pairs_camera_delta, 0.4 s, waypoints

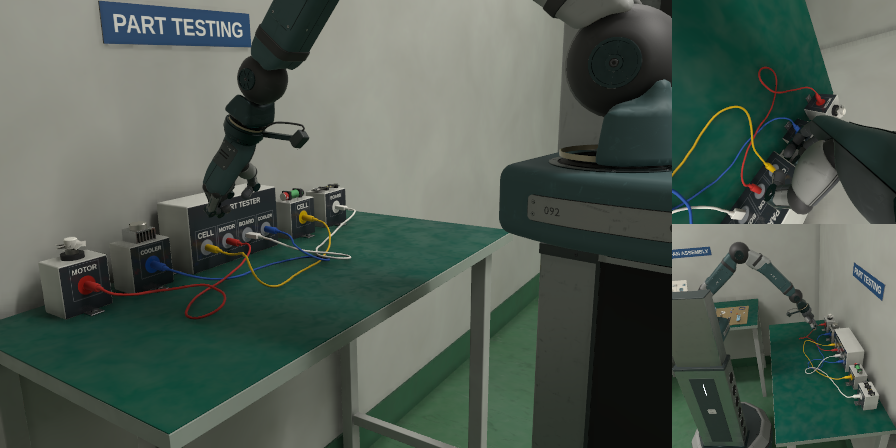R -171 -33 1037, 6 52 85, -73 60 -32, 12, tips 18 27 107, 17 67 108, 6 43 74. Base. Camera 1148, -3 -97 -24

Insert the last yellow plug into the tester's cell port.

position x=+39 y=-31 z=-38 rotation rx=+0.6 ry=+6.8 rz=+15.5 grip=+1 thumb thumb_x=+0 thumb_y=+0 thumb_z=+0 index index_x=+0 index_y=+0 index_z=+0 middle middle_x=+0 middle_y=+0 middle_z=+0 | base forward=+0 left=+0 turn_left=+0.0
